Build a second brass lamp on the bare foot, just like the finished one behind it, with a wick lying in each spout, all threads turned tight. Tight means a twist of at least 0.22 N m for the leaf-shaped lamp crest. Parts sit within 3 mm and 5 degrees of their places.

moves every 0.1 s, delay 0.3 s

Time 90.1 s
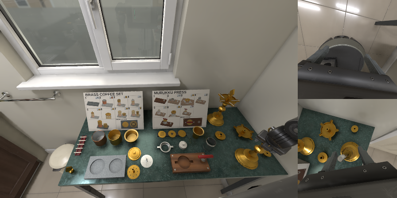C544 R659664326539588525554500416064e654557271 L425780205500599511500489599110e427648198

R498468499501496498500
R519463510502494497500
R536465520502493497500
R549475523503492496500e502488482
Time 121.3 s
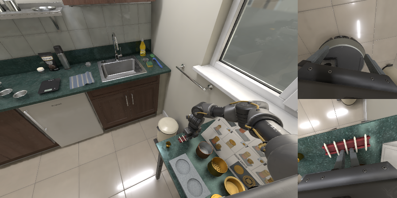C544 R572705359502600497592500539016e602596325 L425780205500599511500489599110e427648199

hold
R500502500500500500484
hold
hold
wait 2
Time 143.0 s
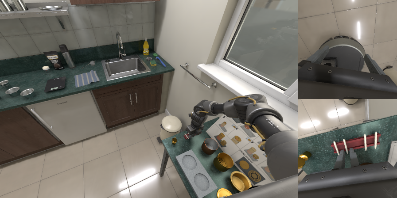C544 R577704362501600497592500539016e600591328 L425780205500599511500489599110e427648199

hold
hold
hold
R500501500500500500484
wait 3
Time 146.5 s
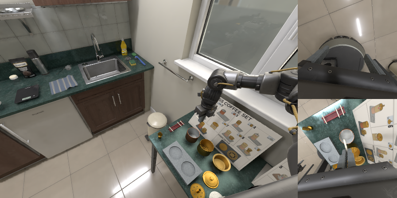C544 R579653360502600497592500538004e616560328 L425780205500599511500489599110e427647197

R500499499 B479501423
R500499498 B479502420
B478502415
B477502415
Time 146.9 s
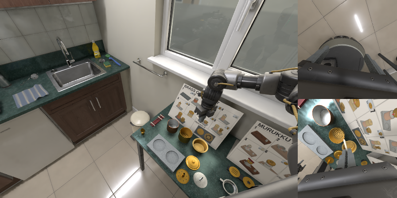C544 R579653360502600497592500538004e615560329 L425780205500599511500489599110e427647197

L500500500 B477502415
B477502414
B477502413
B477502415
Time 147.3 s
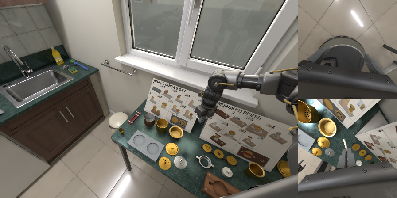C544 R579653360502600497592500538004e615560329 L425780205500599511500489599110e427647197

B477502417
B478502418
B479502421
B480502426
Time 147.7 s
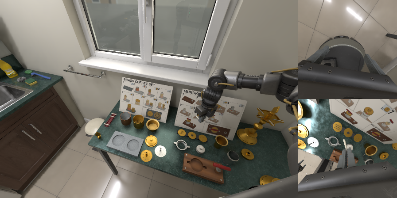C544 R579653360502600497592500538004e615560330 L425780205500599511500489599110e427647197

B481502429
B482502434
B484501441
R499500501 B486501446
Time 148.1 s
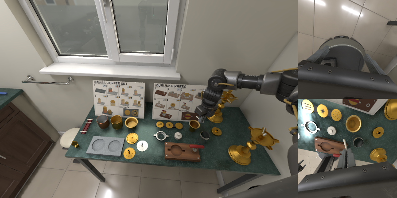C544 R579653360502600497592500538004e615560329 L425780205500599511500489599110e427647197

B488501452
L500500500 B489501458
B491501466
R499500500 L500500499 B493501474
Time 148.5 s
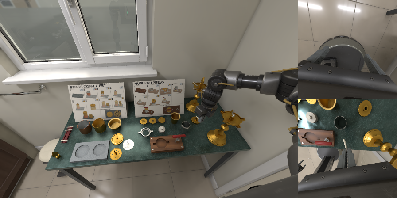C544 R579653360502600497592500538004e618560325 L425780205500599511500489599110e426647198

B495501481
R498500501 B497501489
L500500500
hold
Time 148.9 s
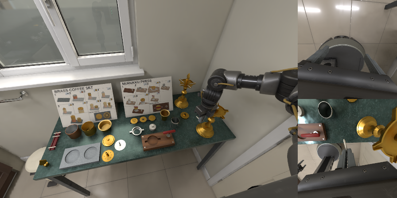C544 R579653360502600497592500538004e617560327 L425780205500599511500489599110e426647198

R499500501
hold
hold
R505488506503496502500 B500500500
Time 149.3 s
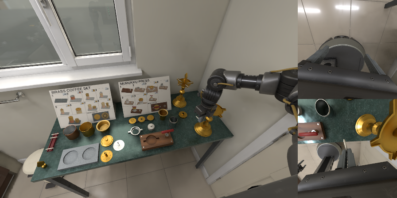C544 R579653360502600497592500538004e618560325 L426780205500599511500489599110e427647198

R511475514506492504500
R517461522510488506500
R521453526512486508500
R525451530513484508500
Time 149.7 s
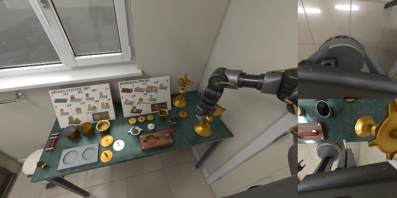C544 R580649363499600501590500543004e621557323 L426780205500599511500489599110e427647197

R526459532511484507500
R526482531507485504500
R524505528503487502500
R519519522500490499500
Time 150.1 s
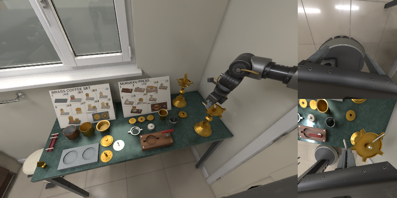C544 R588632373488598515581501559004e629552316 L425780205500599511500489599110e426647198

R514519515499492498500
R509513509
R505507504500498500500
R502503500500499500500
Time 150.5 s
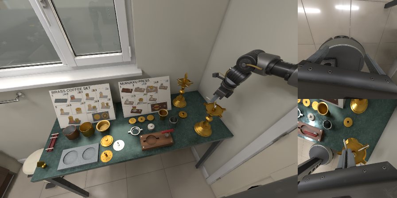C544 R597634383484597515569501572004e629552315 L425780205500599511500489599110e427647197

hold
hold
hold
R500510501
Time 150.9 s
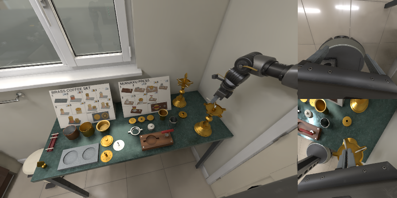C544 R599636385483598514567500574004e627553318 L425780205500599511500489599110e427647198

R499520502
R499525501
R499521501501499499500
R500515500
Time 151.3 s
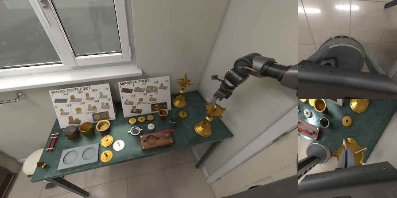C544 R599639385484598514567501574004e627554318 L425780205500599511500489599110e427647198

R500508500
R500504499
R500501500
hold
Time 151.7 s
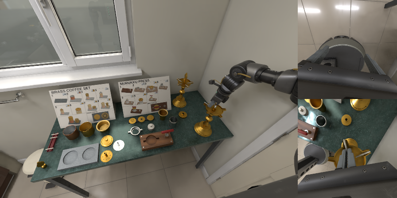C544 R599647385484598515566499575004e626558319 L425780205500599511500489599110e427647198

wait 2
R500501500500501501500
R500503500
R500504501
R500503501
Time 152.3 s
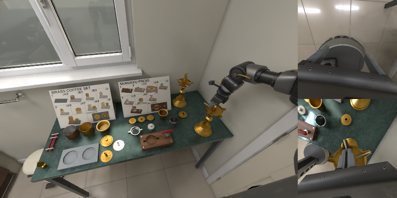C544 R599648385484598515566499575004e626559319 L425780205500599511500489599110e427647198

R500502500
hold
hold
hold
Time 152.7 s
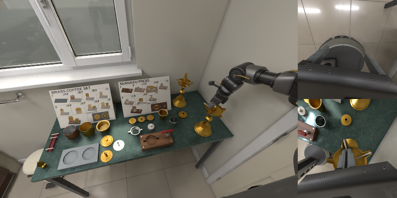C544 R599649386483597515567500574004e625559319 L425780205500599511500489599110e427647198

R500500500499500500510
R500500500499500500508
hold
hold
R500494500
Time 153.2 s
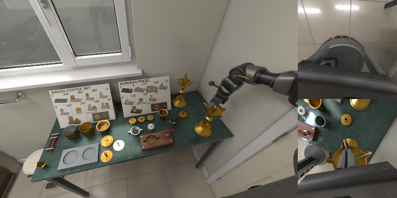C544 R599649385483598514567500574005e625560320 L425780205500599511500489599110e427647198

R500485500
R496475497501501500500e506485494
R490467492501503501500e510482491
R479470483502506502500e513486486
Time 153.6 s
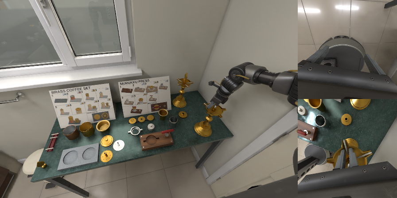C544 R599648385484598514567501574012e625559320 L425780205500599511500489599110e427647198

R465483472502510503500
R456499465503513503500
R453509464504515504500
R461522470504515504500
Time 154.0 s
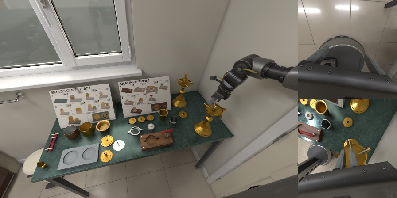C544 R595637382483597517570500571012e629553316 L425780205500599511500489599110e427647198

R472538479504514504500
R482547486504512503500
R488545491503510502500
R491538493503508502500
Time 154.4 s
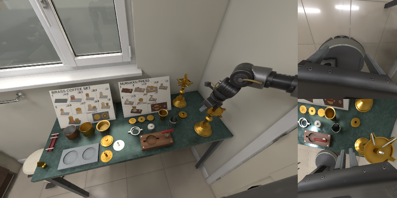C544 R578640369483595525583500556012e633557312 L426780205500599511500489599110e427647199

R494528495503507501500e495514503
R495519495502505501500e495509503
R496512497
R499507499
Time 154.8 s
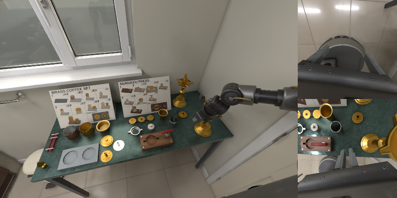C544 R572658364484593532590500543012e631566313 L425780205500599511500489599110e427647198

hold
hold
R500499499500501500500
hold
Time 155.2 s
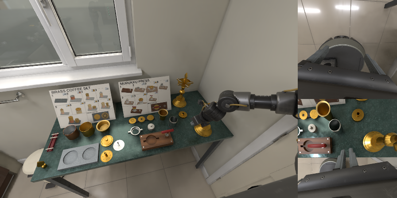C544 R570663363485593534592500539012e630569314 L426780205500599511500489599110e427647197

hold
hold
B501500504
B503500510
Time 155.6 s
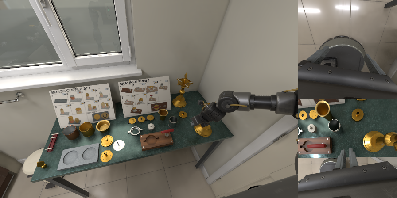C544 R570663363485593535592500538012e630569314 L425780205500599511500489599110e427647197

B505500519
R499501501 B507500526
R498501502 B509500534
R498500501500499500500 B511500541
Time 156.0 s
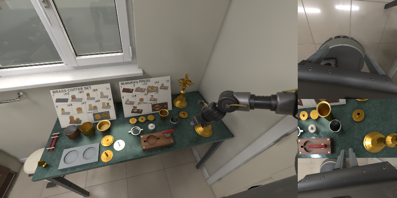C544 R570663363485593535592500538012e629569316 L425780205500599511500489599110e426647197

B513501548
R499500500 L500500499 B514501554
B516501559
B517501565
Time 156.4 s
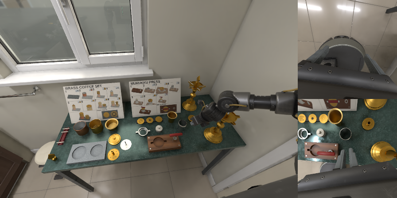C544 R570663363485593535592500538012e629569314 L425780205500599511500489599110e426647198

R499500501 B519501570
B520501574
B521502578
B521502581
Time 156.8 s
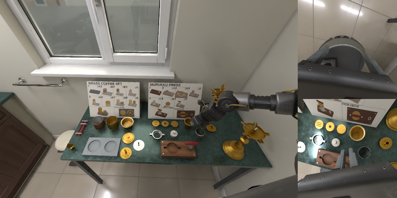C544 R570663363485593534592501539012e626569319 L425780205500599511500489599110e427647196

R498499500 B522502583
R499499499 B523502585
B524502587
B523502586
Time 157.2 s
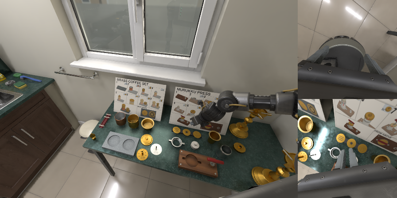C544 R570663363485593534592501539012e629569314 L425780204500599511500489599110e426647197

R499500500 B523502586
B522502585
B522502584
B522502581
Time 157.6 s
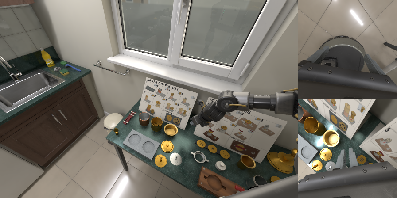C544 R570663363485593534592501539012e629569314 L425780204500599511500489599110e426647197

B521502578
B520502574
B518502568
B517502564
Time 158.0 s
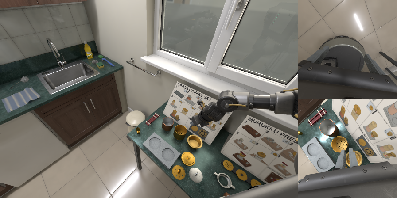C544 R570663363485593534592501539012e629569315 L425780205500599511500489599110e427647197

R501499498 B516501559
B514501553
B512501547
B510501541
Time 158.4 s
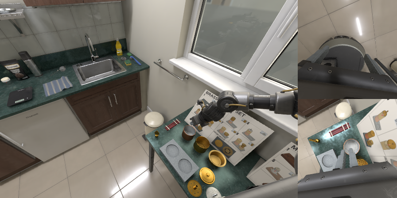C544 R570663363485593534592501539012e629569314 L426780204500599511500489599110e427647197

L500500500 B509501533
R501499499 B507501525
B504501517
R502500499 L500500501 B502501510
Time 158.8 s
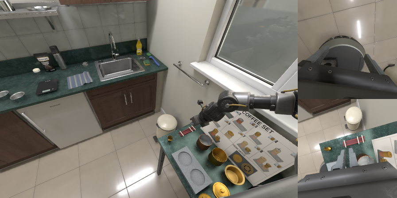C544 R570663363485593534592500539012e630569314 L426780204500599511500489599110e427647197

hold
hold
hold
hold
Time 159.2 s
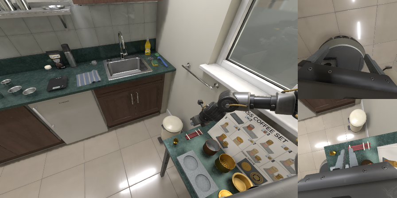C544 R570663363485593534592500539012e630569314 L426780205500599511500489599110e427647197

R500516499500500500504 B500500500
R501532498
R503546496500501499500
R503549497
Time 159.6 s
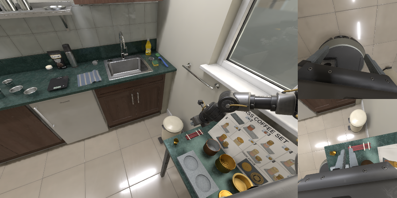C544 R570664363485593535592500539012e630569314 L426780205500599511500489599110e427647198

R502546496
R501538497
R501526498
R501517498500501500500
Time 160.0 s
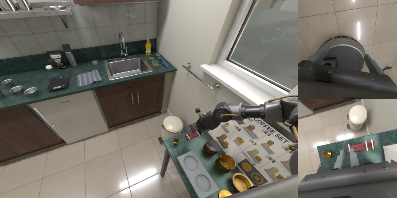C544 R571682362486593534592500538016e627578315 L425780205500599511500489599110e426647197

R500508499
hold
hold
hold
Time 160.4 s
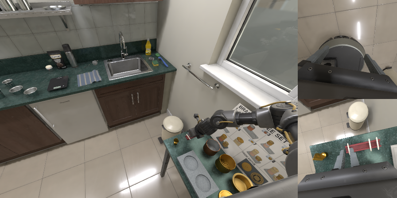C544 R572692361486593534593500537016e624585315 L425780205500599511500489599110e427647198

hold
R498508509e492503506
R496517516e484509510
R495522516e482513509
R497521510501500500500
R498517505
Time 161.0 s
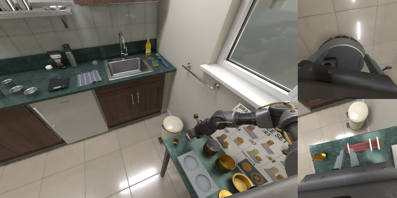C544 R571693362486593535593500537016e622586316 L425780205500599511500489599110e426647198

R500511501
R500506500
R500504499
R500502500
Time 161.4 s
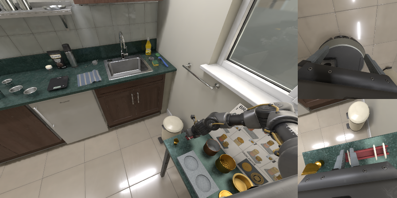C544 R570702367486593535593500537016e616591318 L426780205500599511500489599110e427647197

hold
hold
hold
hold
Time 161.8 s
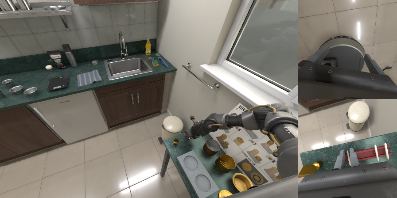C544 R570703367486592535593500537016e616593318 L426780205500599511500489599110e427647198

R500501500500500500484
hold
hold
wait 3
R502494497
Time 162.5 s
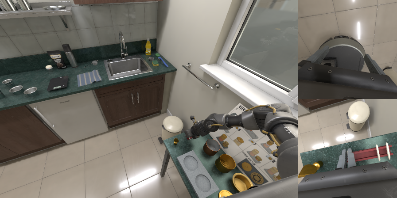C544 R570703367486592536593500537004e616593318 L426780205500599511500489599110e427647198

R503481493
R505466489
R506455485
R505448487
R502447493
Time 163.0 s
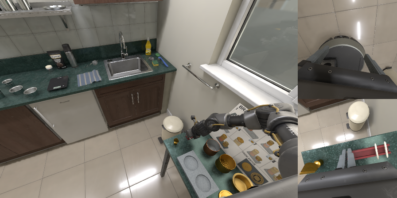C544 R571700366486592536593500537004e618590317 L426780205500599511500489599110e427647197

R500453499e512471498
R500461502499500500500
R500471501
R500481500
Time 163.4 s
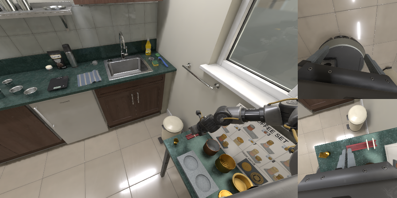C544 R572681361486592536593500537004e628579313 L425780205500599511500489599110e426647198

R500490500
R500496500
hold
hold
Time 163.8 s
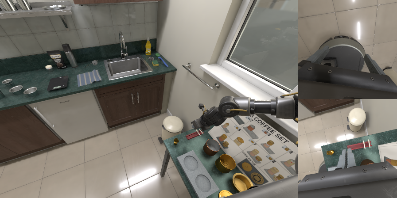C544 R573668361486593535593500537004e631571312 L426780205500599511500489599110e427647197

hold
B499500496
B497500490
B495500481
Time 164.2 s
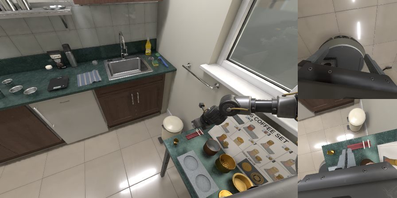C544 R572667361486593535593500537004e631571312 L425780205500599511500489599110e426647197

B493500474
R501499499 B491500466
B489500460
R501500499 L500500500 B487501453
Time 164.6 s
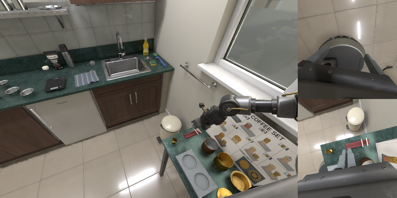C544 R573667361486593535593500537004e631571312 L426780205500599511500489599110e427647197

B486501446
B484501440
L500500500 B483501436
R500499499 B481501430
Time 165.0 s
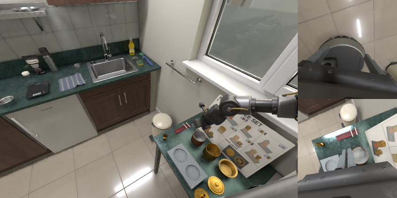C544 R573667361486593535593500537004e631571312 L426780205500599511500489599110e427647197

B480501425
L500500500 B479502422
B478502418
B477502417
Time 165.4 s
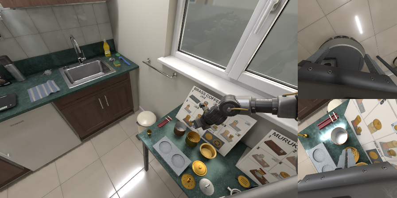C544 R573667361486593535593500537004e631571312 L425780205500599511500489599110e426647197

R500500499 B477502416
B477502413
B477502414
B477502414
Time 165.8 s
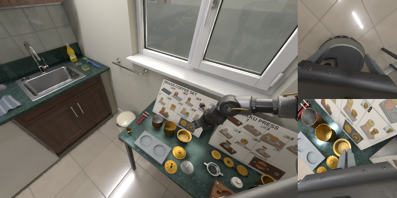C544 R573667361486593535593500537004e631571312 L425780205500599511500489599110e426647197

R500499500 L500500500 B477502415
B478502417
B479502420
B480502423
